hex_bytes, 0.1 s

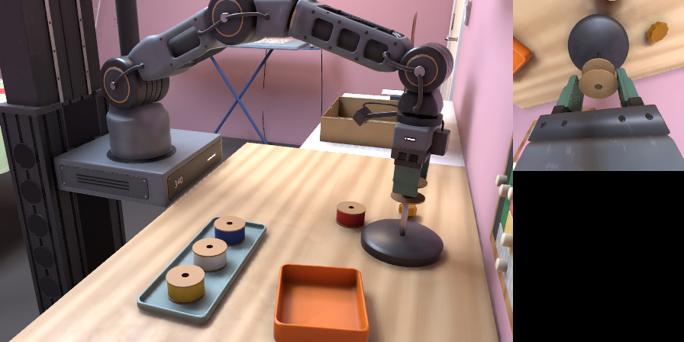R 259 300 713, 0 100 0, 51 0 86, 54. Base. Camera 426, 0 37 93, 100 0 0

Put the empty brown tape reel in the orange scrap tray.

81779B7B48007FD7AB708800800800
